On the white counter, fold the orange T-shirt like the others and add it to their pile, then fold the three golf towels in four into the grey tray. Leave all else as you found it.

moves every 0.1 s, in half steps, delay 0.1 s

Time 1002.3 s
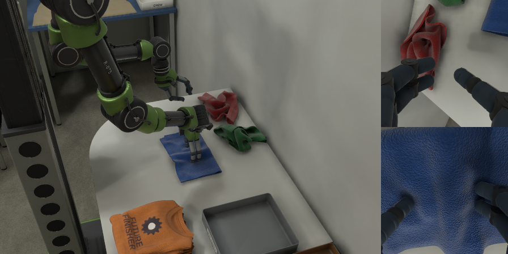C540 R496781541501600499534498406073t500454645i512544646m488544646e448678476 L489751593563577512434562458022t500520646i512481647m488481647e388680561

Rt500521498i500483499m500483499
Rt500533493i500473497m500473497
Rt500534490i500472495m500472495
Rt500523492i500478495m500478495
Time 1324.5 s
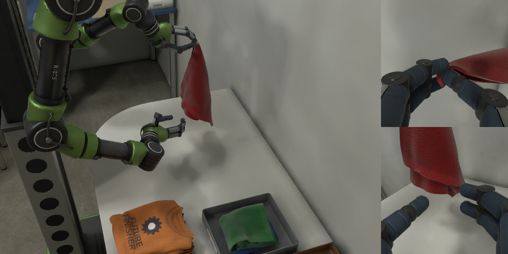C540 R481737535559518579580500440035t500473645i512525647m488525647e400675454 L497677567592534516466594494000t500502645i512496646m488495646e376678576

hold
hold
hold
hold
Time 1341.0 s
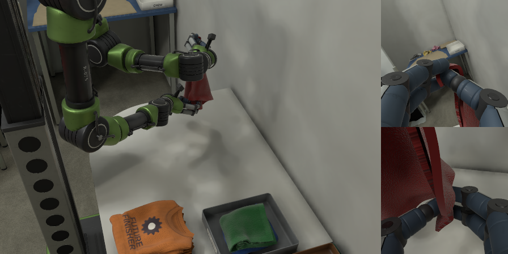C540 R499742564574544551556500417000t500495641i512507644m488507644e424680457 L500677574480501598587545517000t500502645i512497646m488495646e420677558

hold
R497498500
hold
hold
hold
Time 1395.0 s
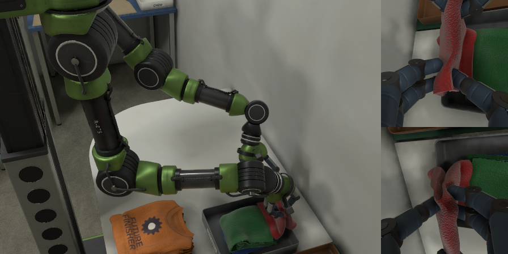C540 R563746443525596514409528471004t500490642i512511644m488511644e446698436 L556746466548576455412539472004t500511643i512490645m488491644e465675522

R461514488501502496500 L459514491501500496500
R463516489501502496500 L462514491501502496500
R465516490502500494500 L463516492501502496500
R466518489 L463520492501500496500
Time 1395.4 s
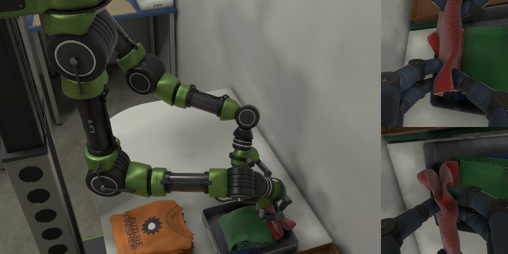C540 R557749441528595514409531471004t500490642i512511644m488511644e440698436 L550749464549575455413541472004t500511643i512490645m488491644e458680523

R466518489502500497500 L465520490502500497500
R466520489502500497500 L466520492504500495500
R467520490501502496500 L466518492
R467520490501502496500 L465520493501500496500
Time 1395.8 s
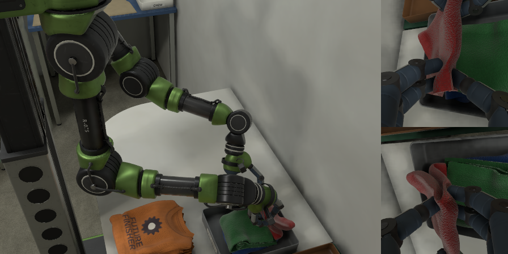C540 R552752440530594515410533471004t500489642i512511644m488511644e434698437 L545752463551574456414543473004t500511643i512490645m488491644e453683523

R466520492501500496500 L465520493501500496500i500520490
R467520490501500496500 L465522493501500496500
R467522490501500496500 L466522492501500496500
R469522491501502496500 L466522492501500496500
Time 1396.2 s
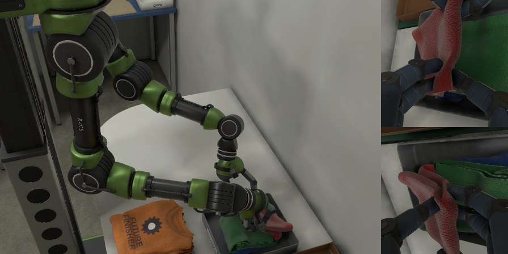C540 R547756438532593516411535472004t500489642i512511644m488510644e429698438 L540756461553573457415545473004t500511643i512490645m488491644e448686523

R469522491501502496500 L468520493501500496500
R469520491502500494500 L469520494502502494500
R469518491 L469520494
R472518491502500494500 L472518494502500494500
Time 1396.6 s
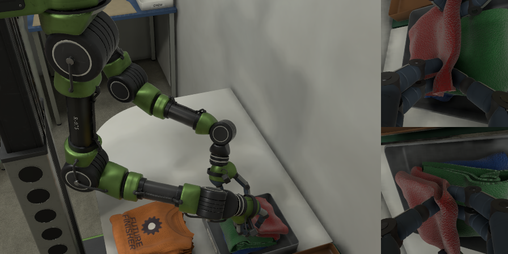C540 R542760437534593516412538472004t500489642i512511644m488510644e424697439 L535759460554572457416547473004t500511643i512490645m488491644e444689524

R475516493 L472518494
R478514493501502496500 L476514495501500496500
R479512494501500496500 L478512496501500496500
R482510494501500496500 L480510497
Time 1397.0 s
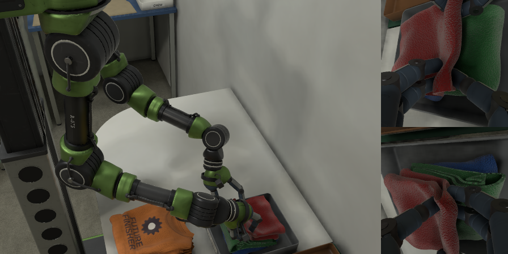C540 R538763435537591517413540472004t500489642i512511644m488510644e421696441 L531762458556571458417550474003t500511643i512490645m488491644e440690524

R485508496502500497500 L484508498502502497500
R490506497 L488506499
R491502498501500498500 L492504501
L494502501501500498500
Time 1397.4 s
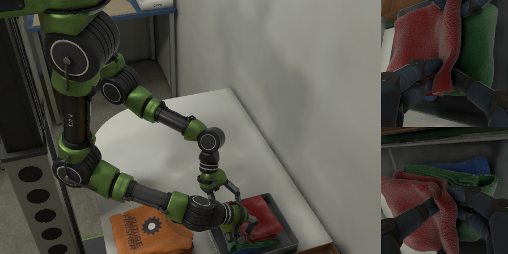C540 R536765435538591518413542473004t500489642i512511644m488510644e419696442 L529764458557570458418551475004t500511643i512490645m488491644e438691525

hold
hold
hold
hold
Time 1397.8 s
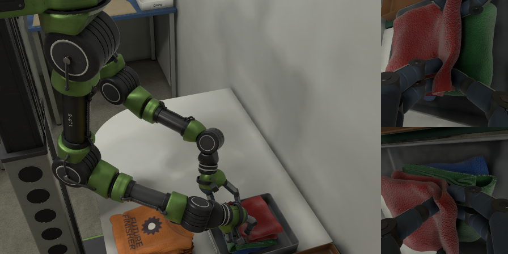C540 R535765434538591518414542472004t500489642i512511644m488510644e419696442 L528765457558570458418552475003t500511643i512490645m488491644e437691525

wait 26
R491500498 L490500500
R485502496 L484500498
R481502495 L480502497
R484500495 L481500498t500476486i500519491
R487500497 L486500499t500477487m500518492
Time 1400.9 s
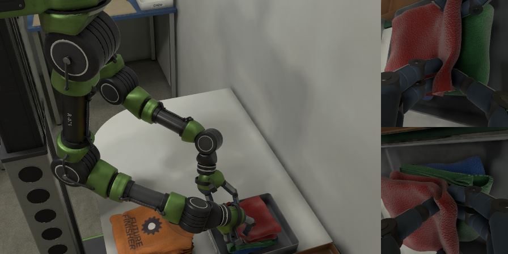C540 R534765434539591518414542472004t500489642i512511644m488510644e418696442 L527765457558570458418552475003t500511643i512490645m488491644e436692525

R491498498 L490498500i500518491m500517492
R494498498t500517492i500486495m500487495 L493498500t500483492i500513494m500512495
Rt500502500i500499500m500500499 Lt500498499i500501499m500499500
R496496499t500491503i500508502m500508502 L494496501t500509502i500492501m500491502
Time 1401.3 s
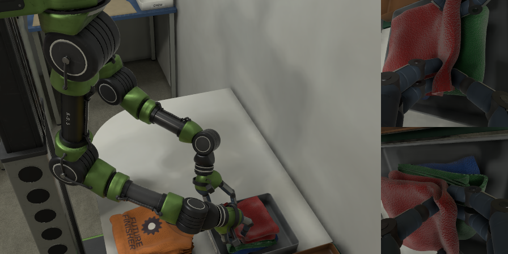C540 R533765434539590518414542473004t500489642i512511644m488510644e417695443 L525765457558570458419552475004t500511643i512490645m488491644e435692525

Rt500490503i500509502m500509502 L496494502t500509503i500492502m500491502
R494494501t500485502i500513501m500513502 L497492500t500514502i500487501m500486501
R496494502t500491501i500506501m500507501 L497492500t500508501i500493501m500493501
R496492502t500492500i500507500m500508500 L497492500t500508500i500492500m500492500
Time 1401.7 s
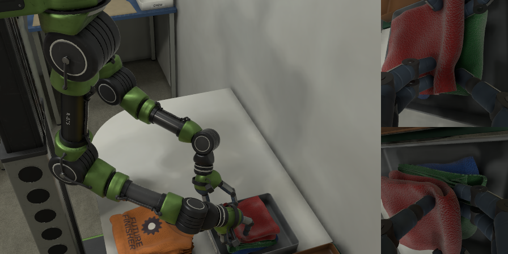C540 R532765433539590518414542473025t500479646i512520647m488520647e417695443 L525764457558570458418552475024t500521646i512480647m488480647e435692525

R496490499t500498500i500503500m500503500 L494492501t500503500i500497500m500497500
R491488498t500498500i500504500m500503500 L491490498499500502500t500503500i500496500m500496500
R487486497499500502500 L487486497
R482484497499500504500 L484482495498500503500
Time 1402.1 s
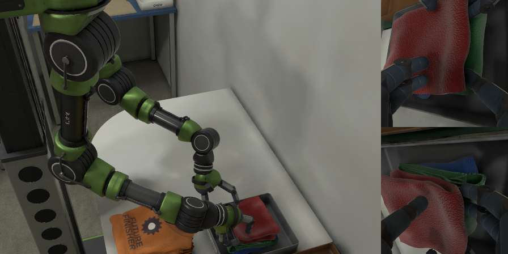C540 R532764433539590518414542473037t500472646i512527647m488527647e416695444 L524763457558570458418552475037t500528646i512474647m488474647e434693526

R481480495497500508500 L479478494498500506500
R481476495497500508500 L481474495495500509500
R484474498497500510500 L484474498497500510500
R490470500496500512500 L490472500496500512500
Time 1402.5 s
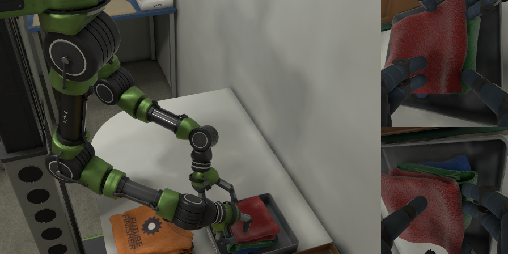C540 R529761432536592517412539472039t500471646i512528647m488527647e414694445 L522760456555572457417549474040t500529646i512472647m488472647e432693526

R496466499496500512500 L496468499496500512500
R500462500495500514500 L500462500495500514500
R500460500495502516500 L502460501495500516500
R503456502494500518500 L502456501494500518500
